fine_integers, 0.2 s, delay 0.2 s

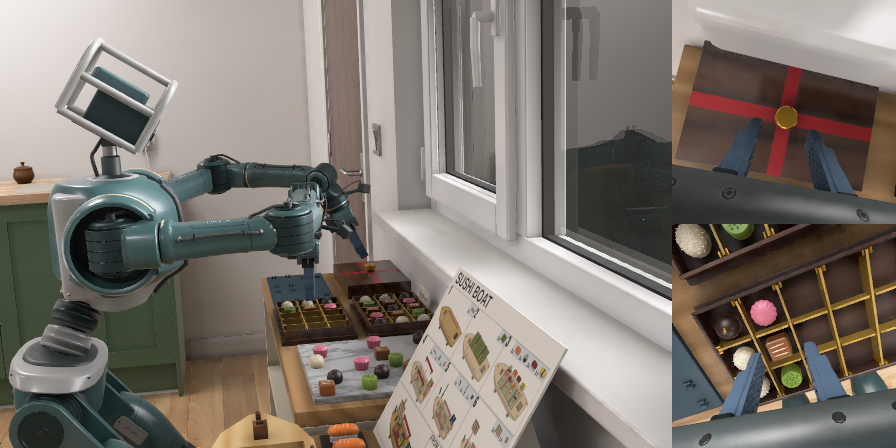R 418 57 65, 0 -2 -100, -12 -99 2, 42. L 576 333 90, 42 1 -91, 1 -100 0, 46. Base. Camera 249 -1777 544, 12 98 -18, 99 -13 -5
41817,5691,6535,31127,-1796,0,4178,57578,33272,8972,-30628,-112,-6772,4609,0,0,0

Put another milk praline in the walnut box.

44627,-3321,8520,30026,-8829,-9,4178,57583,33232,8980,-30623,-109,-6767,4609,-2,1,-1
